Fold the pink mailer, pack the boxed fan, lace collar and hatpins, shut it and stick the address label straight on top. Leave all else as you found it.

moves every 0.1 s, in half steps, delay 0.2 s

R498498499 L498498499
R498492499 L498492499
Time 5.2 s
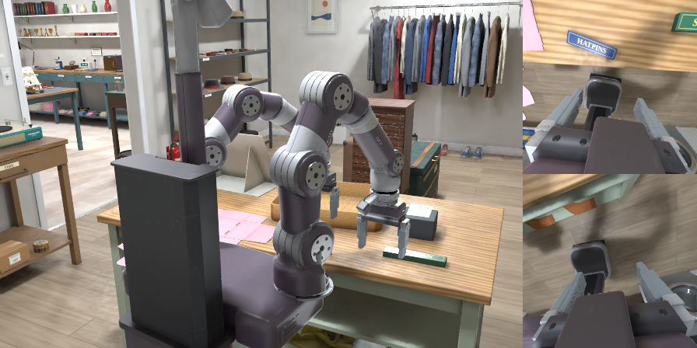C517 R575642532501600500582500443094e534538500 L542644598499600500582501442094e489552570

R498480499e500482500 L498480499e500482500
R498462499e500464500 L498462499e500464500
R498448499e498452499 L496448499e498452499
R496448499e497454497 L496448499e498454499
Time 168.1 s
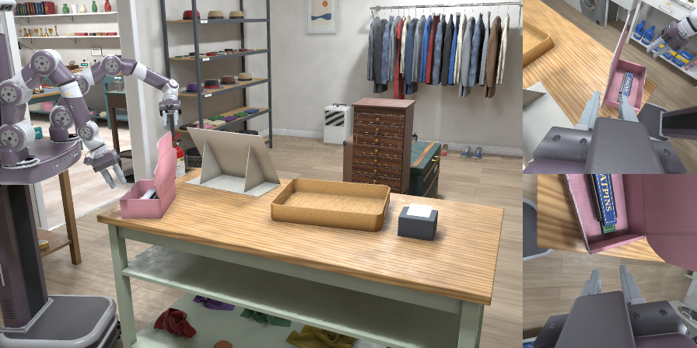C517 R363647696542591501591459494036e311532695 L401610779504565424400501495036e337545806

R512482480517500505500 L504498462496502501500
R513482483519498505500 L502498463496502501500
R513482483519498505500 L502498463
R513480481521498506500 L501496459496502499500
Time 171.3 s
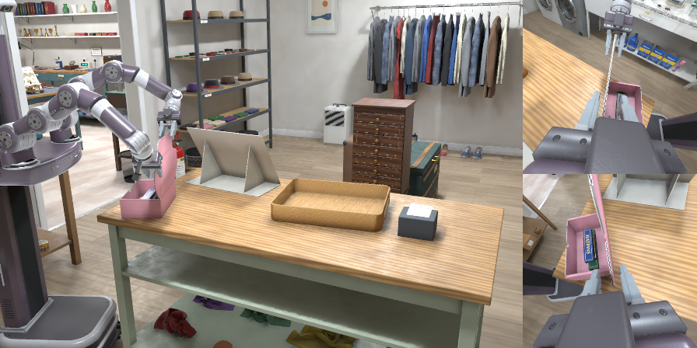C517 R400636693505572570600499493036e342559671 L402616745495559419400501507036e343550791

hold
L498498501
hold
hold
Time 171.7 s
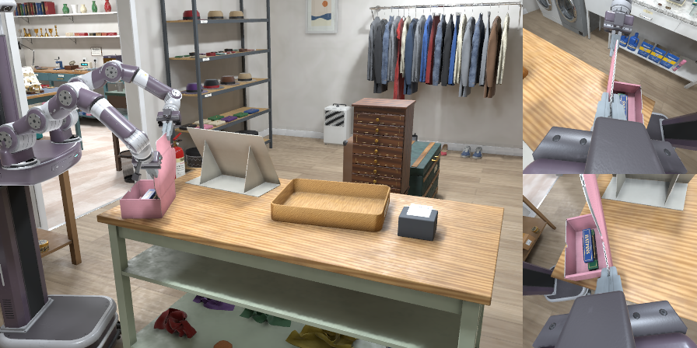C517 R400636693506572569600498493002e342559671 L401616745495559419400501507006e343550791

L498498501
L498498501499500498500
L491500502498500485500
R496498501501500498500 L483500502498500470500
R493498502 L477500502497500464500
R493498502501502498500 L477502502498500462500
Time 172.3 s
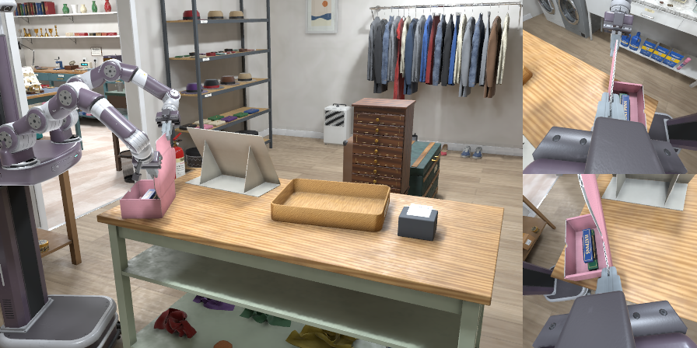C517 R400636693506572569600498494002e342559672 L401616745500559419401509507006e341548791

R496498501501502498500 L479504503498500462500
R496498501 L481504503498500462500
R496498501500500500500 L481506503497500464500
R496498501501500498500 L481508503497500464500
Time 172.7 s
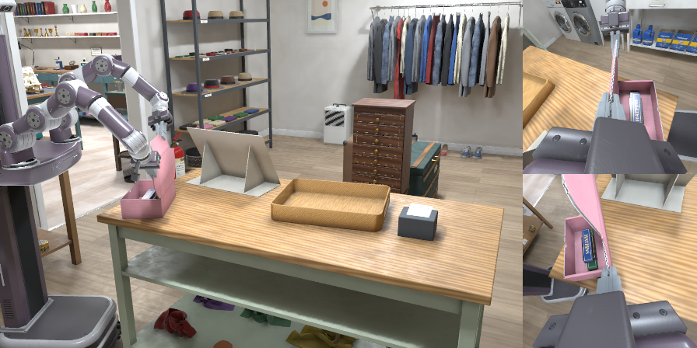C517 R400636693509572569600495493002e341557672 L396616746515555418407535506006e333543791

R494498500 L481510503498500462500
R494498500500500500500 L482510504498500462500
R494498500500500500500 L484512504497500464500
R496500501501500498500 L484512504497500464500
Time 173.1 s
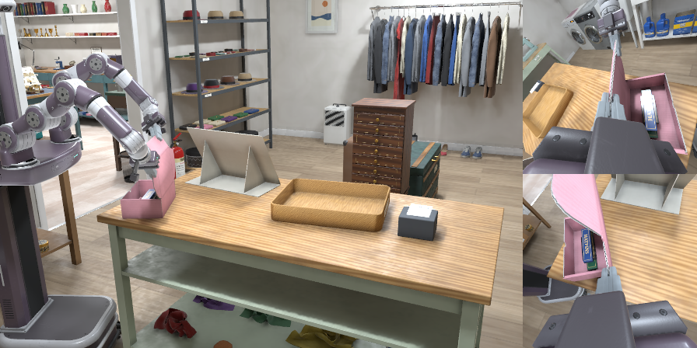C517 R399636693510572569599493493002e340556672 L392618746529548417420559506006e327541792

R496500501 L484512504495500464500
R496498501501500498500 L487514503497500464500
R496498501 L487514503497500464500
R496498501501500498500 L487514503498502462500
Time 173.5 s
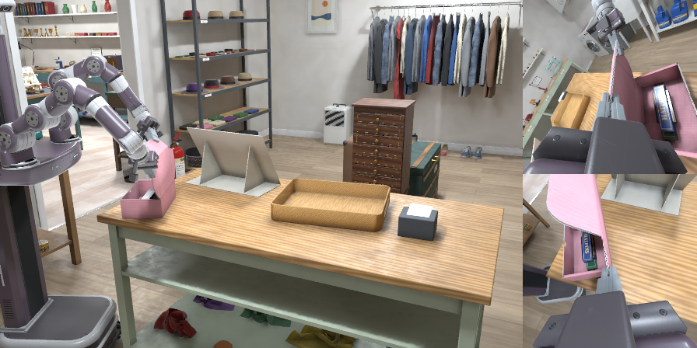C517 R398636694511572569599491493002e340555672 L389620746541537416438579504006e324543792

R496498501501500498500 L489514503497502464500
R494498500501500498500 L489514503497502464500
R494498500501500498500 L489516503497500464500
R496498499499500498500 L489516501497500464500
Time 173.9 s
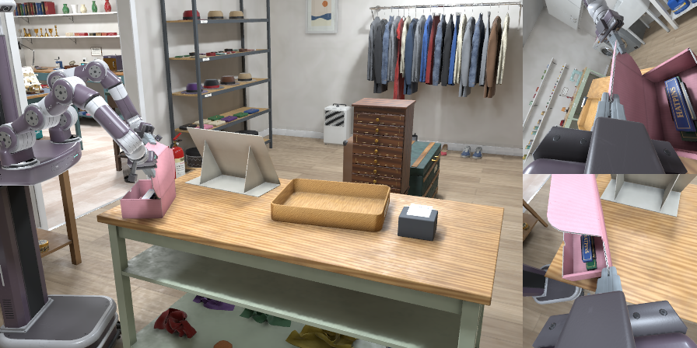C517 R398636694513571569599489493002e339554672 L387623746549523416462592503006e325549793

R496498499501500498500 L493516502497500464500
R496498499501500498500 L493516502498500462500
R496498501501500498500 L493516502498500462500
R496498501501500498500 L493516502497500464500
